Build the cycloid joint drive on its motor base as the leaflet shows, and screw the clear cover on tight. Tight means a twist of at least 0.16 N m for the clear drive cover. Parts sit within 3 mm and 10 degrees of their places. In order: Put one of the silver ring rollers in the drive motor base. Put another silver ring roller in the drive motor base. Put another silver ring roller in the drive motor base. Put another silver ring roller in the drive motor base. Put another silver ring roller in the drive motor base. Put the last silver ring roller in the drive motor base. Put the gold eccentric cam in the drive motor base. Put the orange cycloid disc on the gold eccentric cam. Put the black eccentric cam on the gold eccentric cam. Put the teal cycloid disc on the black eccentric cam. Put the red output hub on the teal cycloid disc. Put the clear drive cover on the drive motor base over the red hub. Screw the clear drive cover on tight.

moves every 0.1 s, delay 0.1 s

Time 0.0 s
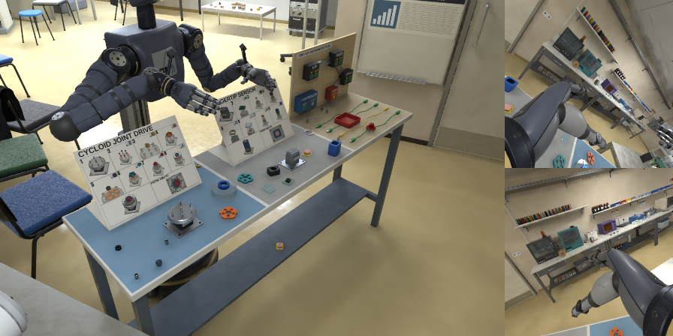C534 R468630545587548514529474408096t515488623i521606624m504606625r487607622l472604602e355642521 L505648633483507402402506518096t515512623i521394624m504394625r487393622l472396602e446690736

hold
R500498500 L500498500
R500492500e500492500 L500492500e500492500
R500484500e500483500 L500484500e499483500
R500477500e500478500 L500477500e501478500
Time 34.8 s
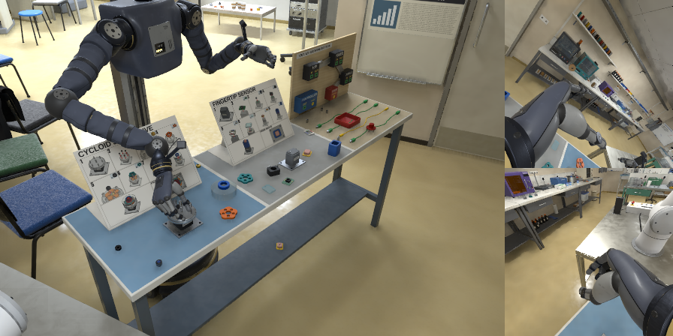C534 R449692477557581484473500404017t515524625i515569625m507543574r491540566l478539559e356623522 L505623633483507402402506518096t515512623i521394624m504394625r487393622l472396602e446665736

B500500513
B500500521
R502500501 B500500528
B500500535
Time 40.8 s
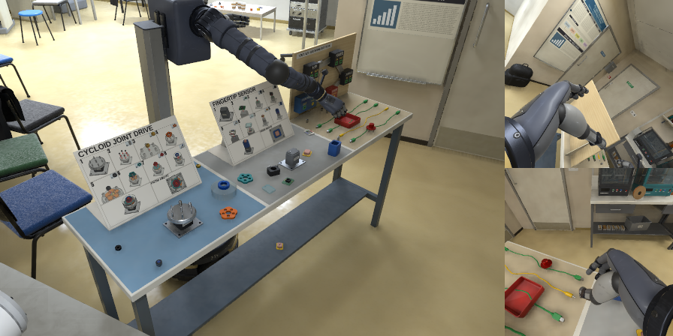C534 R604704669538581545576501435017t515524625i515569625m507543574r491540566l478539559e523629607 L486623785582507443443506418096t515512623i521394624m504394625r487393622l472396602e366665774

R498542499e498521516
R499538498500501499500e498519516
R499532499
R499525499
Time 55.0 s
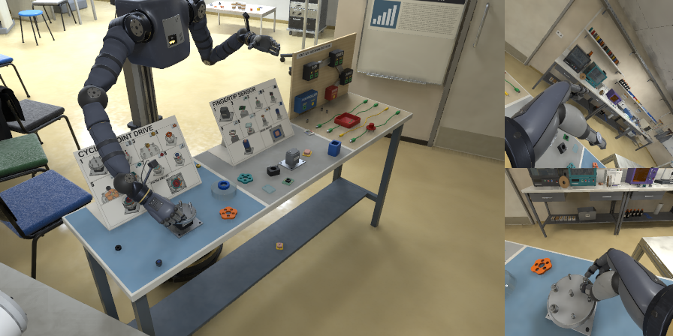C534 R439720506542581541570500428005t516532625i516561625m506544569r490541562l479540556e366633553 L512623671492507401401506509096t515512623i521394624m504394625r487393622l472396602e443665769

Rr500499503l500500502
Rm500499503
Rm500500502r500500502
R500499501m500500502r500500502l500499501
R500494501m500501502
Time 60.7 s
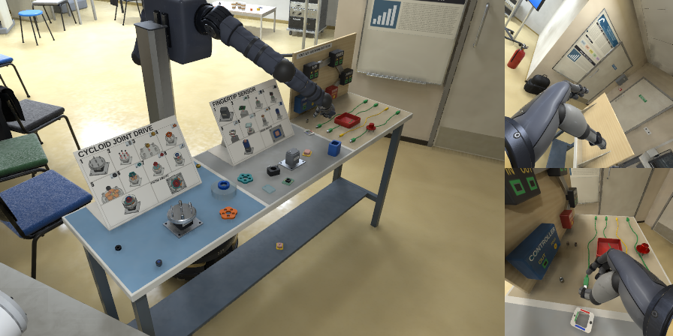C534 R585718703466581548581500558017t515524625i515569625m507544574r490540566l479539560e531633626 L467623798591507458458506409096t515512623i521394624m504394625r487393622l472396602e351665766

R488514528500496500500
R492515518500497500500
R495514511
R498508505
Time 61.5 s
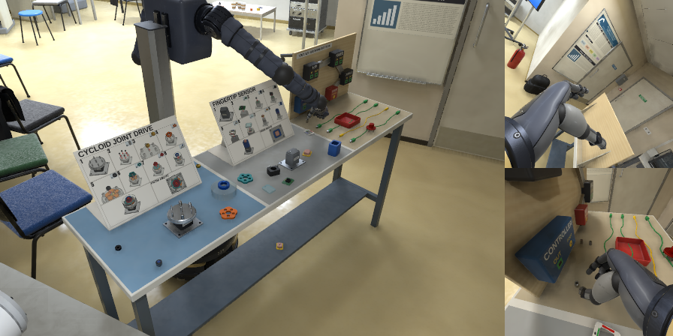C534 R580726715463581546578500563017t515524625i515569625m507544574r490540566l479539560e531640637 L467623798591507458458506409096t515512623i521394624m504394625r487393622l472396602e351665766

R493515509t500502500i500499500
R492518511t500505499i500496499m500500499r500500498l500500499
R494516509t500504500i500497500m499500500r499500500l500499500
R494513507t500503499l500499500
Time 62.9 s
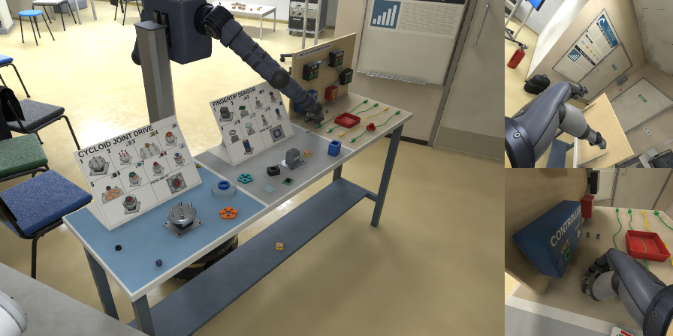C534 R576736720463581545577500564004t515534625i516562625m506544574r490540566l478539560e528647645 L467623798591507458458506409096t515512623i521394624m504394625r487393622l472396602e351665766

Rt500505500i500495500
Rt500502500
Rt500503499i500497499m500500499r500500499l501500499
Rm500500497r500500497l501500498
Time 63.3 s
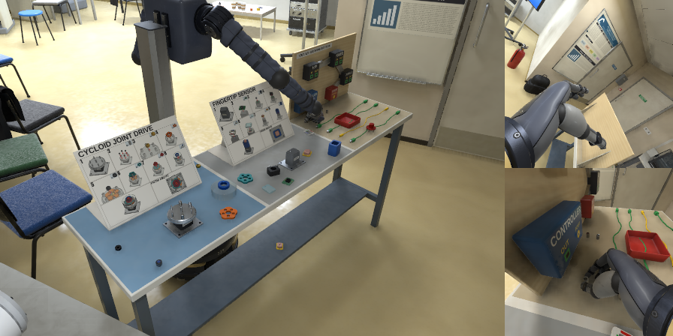C534 R576735720463581545577500564001t515535625i516560626m506544574r490540566l478539560e528647645 L466623798591507458458506409096t515512623i521394624m504394625r487393622l472396602e351665766

Rt500507498i501495498
Ri501495499m500500497r500500497l500500498
hold
hold
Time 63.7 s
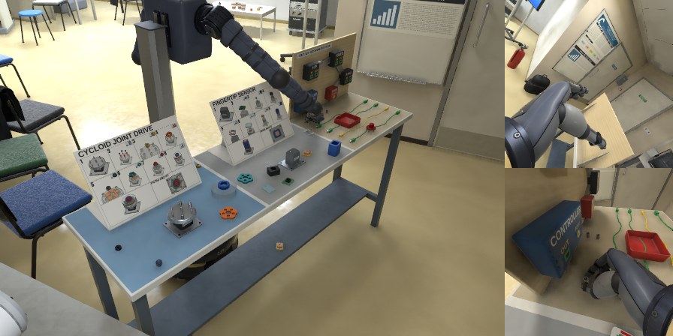C534 R576736720463581545577500564000t515536625i516560626m506544571r490540563l479539557e528647645 L467623798591507458458506409096t515512623i521394624m504394625r487393622l472396602e351665766

hold
R500494500
R500487500
R501480500
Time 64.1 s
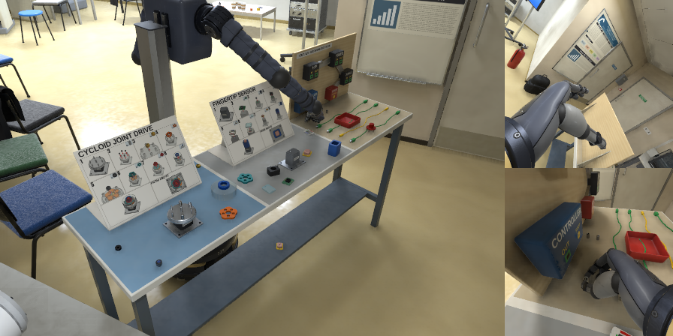C534 R576734720463581545577500564000t515537625i516560626m506544570r490540562l479539557e528647644 L467623798591507458458506409096t515512623i521394624m504394625r487393622l472396602e351665766

R500475500
R500467500
R499461500
R499463500
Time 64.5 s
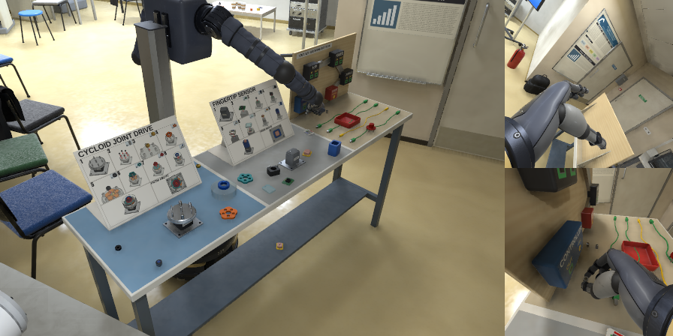C534 R576719720463581545577499564000t515537625i516560626m506544570r490540562l479539557e534634634 L467623798591507458458506409096t515512623i521394624m504394625r487393622l472396602e351665766

R500470500
R500483500
hold
hold
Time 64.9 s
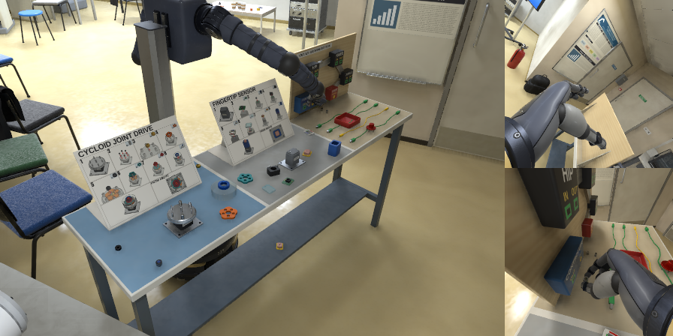C534 R576711720463581545577499563000t515537625i516560626m506544570r490540562l479539557e536628630 L466623798591507458458506409096t515512623i521394624m504394625r487393622l472396602e351665766

R500500500
hold
Rt501505499m500500499r500501499l500500499 B500500496
B499500489
B498500479
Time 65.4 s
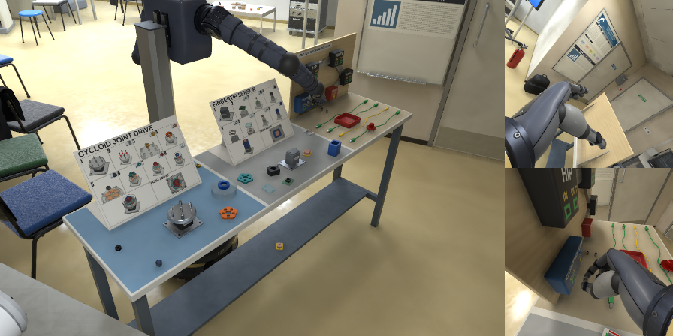C534 R576711719463581546578500563000t515536625i516560626m506544570r490541562l478540556e536628630 L467623798590507458457506410096t515512623i521394624m504394625r487393622l472396602e351665766

B498500471
R501500498 B498500463
R501500498 L501500499 B497500457
L501500499 B496500450
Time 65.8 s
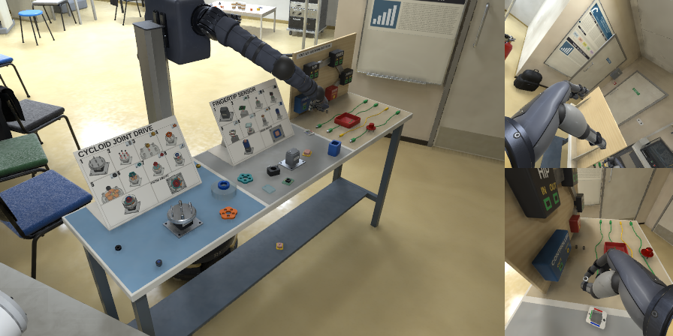C534 R578711699469581549584500554000t515536625i516559626m506544570r490541562l478539556e527628615 L479623790585507448447506415096t515512623i521394624m504394625r487393622l472396602e360665772

B496500443
R499499499 B496500437
B495500433
B495500429
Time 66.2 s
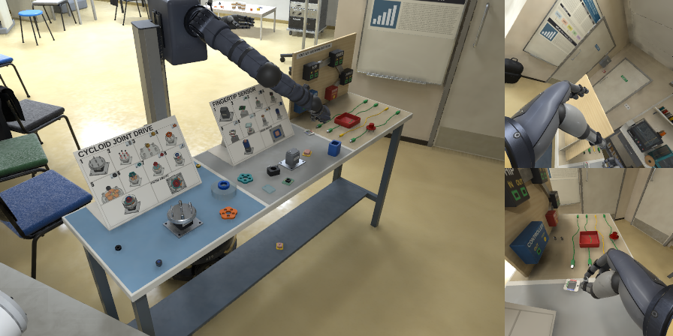C534 R576711671477581554592500539000t515536625i516559626m506544570r490541562l478539556e515628599 L493623777575507435434506425096t515512623i521394624m504394625r487393622l472396602e372665778

B495500425
R499500499500501500500 L500500500 B495500422
B494500420
B494500418
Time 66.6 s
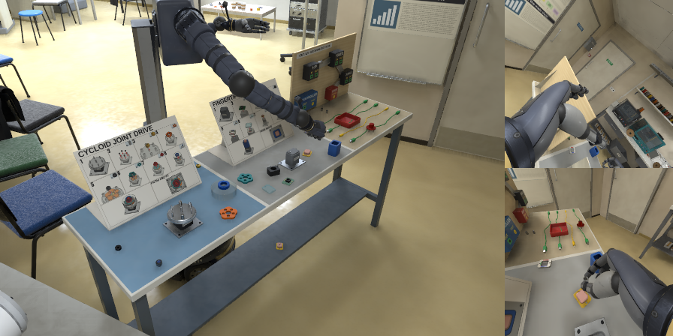C534 R566711632491581558599500516000t515536625i516559626m506544570r490541562l478539556e491628577 L510623754558507419419506442096t515512623i521394624m504394625r487393622l472396602e391665784

B494500418
B494500419
B494500421
B495500423
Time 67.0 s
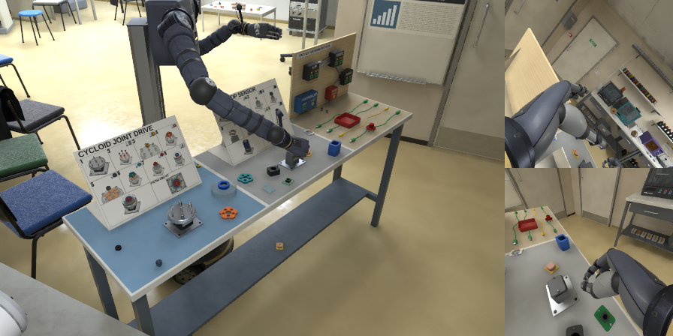C534 R542711590507581558599500488000t515536625i516559626m506544570r490541562l478539556e450627557 L523623723533507406406506467096t515512623i521394624m504394625r487393622l472396602e419665784

B495500426
B495500430
B495500435
B495500440
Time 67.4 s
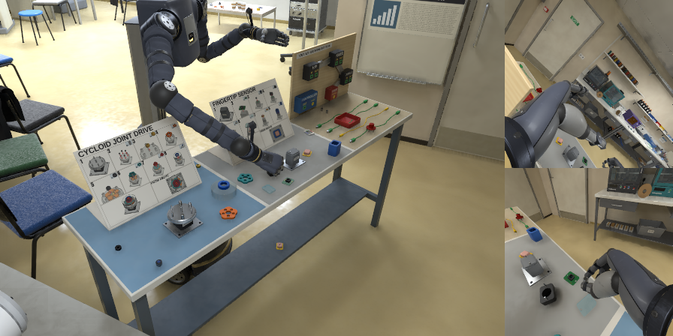C534 R520711566518581556595500470000t515536625i516559626m506544570r490541562l478539556e427628551 L526623700515507401401506486096t515512623i521394624m504394625r487393622l472396602e434665780

R501499501 B496500446
B497500453
B497500461
L501500501 B497500469
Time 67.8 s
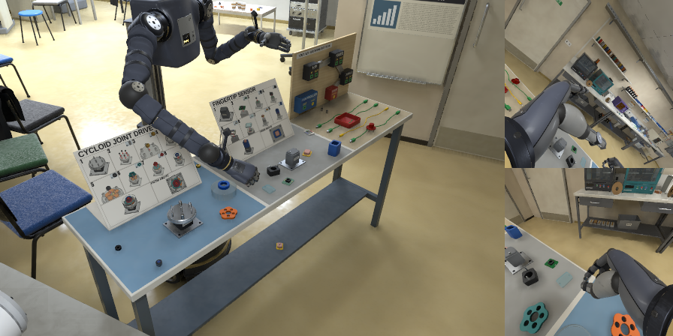C534 R498711550527581552589499455000t515536625i516559626m506544570r490541562l478539556e402627550 L525623681499507400400506501096t515512623i521394624m504394625r487393622l472396602e448665774

R501500501500499500500 B498500476
B499500484
R501500501 L500500502 B499500493
hold
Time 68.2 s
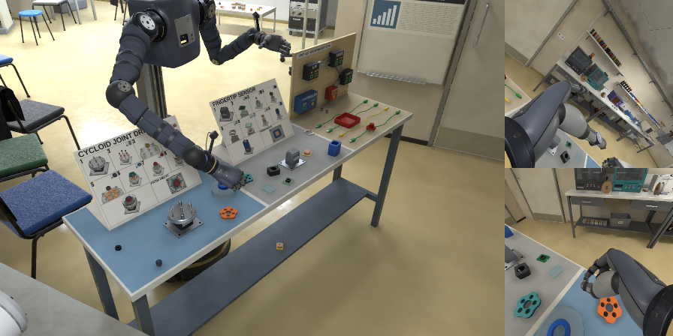C534 R489711544530581550586500450000t515536625i516559626m506544570r490541562l478539556e391628551 L524623674492507401400506508096t515512623i521394624m504394625r487393622l472396602e455665771

hold
hold
hold
R500500500
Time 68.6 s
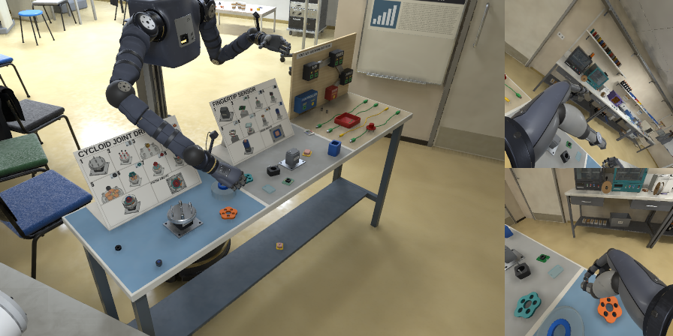C534 R489711545530581550586500450000t515536625i516559626m506544570r490541562l478539556e391628551 L524623674492507401400506508096t515512623i521394624m504394625r487393622l472396602e454665771

hold
hold
R490499494500502500500
R479497486500505500500
R468496479500509500500
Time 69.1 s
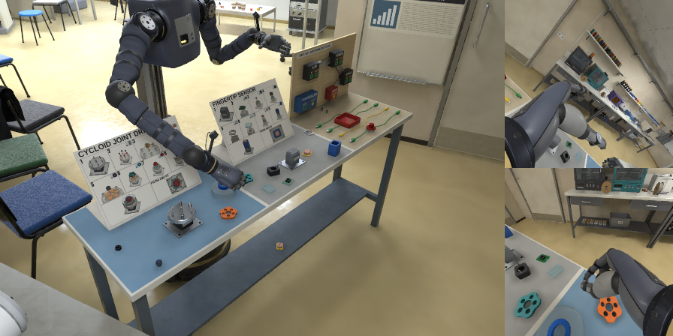C534 R488711544530581550586500449000t515536625i516559626m506544570r490541562l478539556e390627551 L524623674492507401400505508096t515512623i521394624m504394625r487393622l472396602e454665772

R460495474500512500500
R453494469500516500500
R450494467501519500500
R452495468501519500500
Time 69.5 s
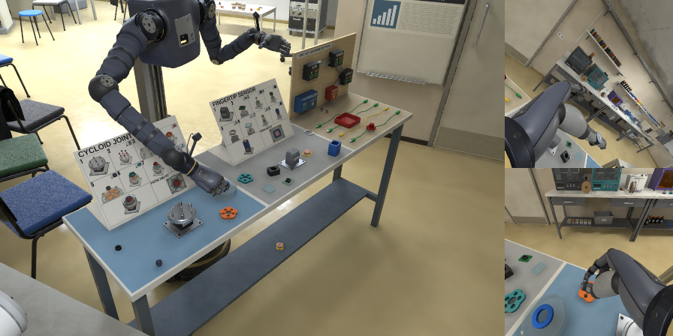C534 R471709532539581543575500434000t515536625i516559626m506544570r490541562l478539556e376622551 L524623674492507401400506508096t515512623i521394624m504394625r487393622l472396602e454665772

R456496470500518500500
R461501474500514500500
R467506478500510500500
R478512485500507500500
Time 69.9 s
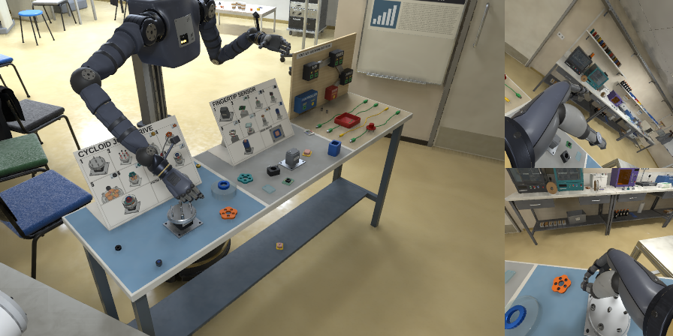C534 R452707518549581532555500417000t515536625i516559626m506544570r490541562l478539556e363618554 L524623674492507401400506508096t515512623i521394624m504394625r487393622l472396602e454665772

R489516493500504500500
R497512498500502500500
R500505500
hold
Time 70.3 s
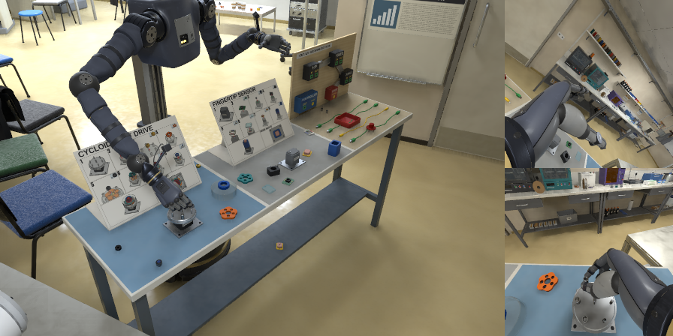C534 R446713513551581529549500413000t515536625i516559626m506544570r490541562l478539556e361623557 L524623674492507401400506508096t515512623i521394624m504394625r487393622l472396602e454665772

hold
hold
R500501500499500500500
R499503500498500500500
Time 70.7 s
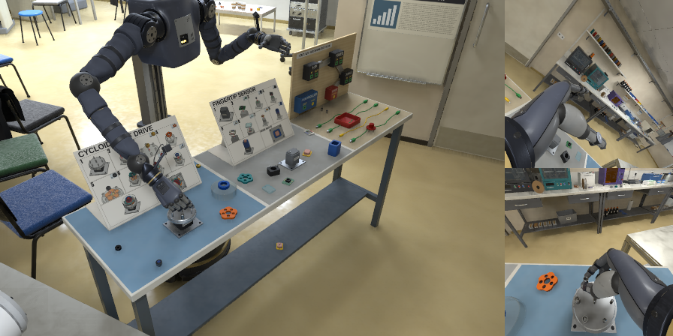C534 R446713514551581528549500413000t515536625i516559626m506544570r490541562l478539556e361623557 L524623674492507401400506508096t515512623i521394624m504394625r487393622l472396602e454665772

R499505500
R499505500499500499500
R500504500
R500505500
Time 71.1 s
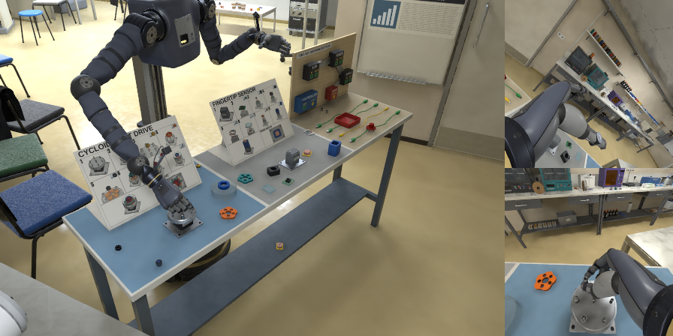C534 R445715513552581527549498413000t515536625i516559626m506544570r490541562l478539556e360626558 L524623674492507401400506508096t515512623i521394624m504394625r487393622l472396602e454665771

R500505500
R500505500
R500505500
R500505500
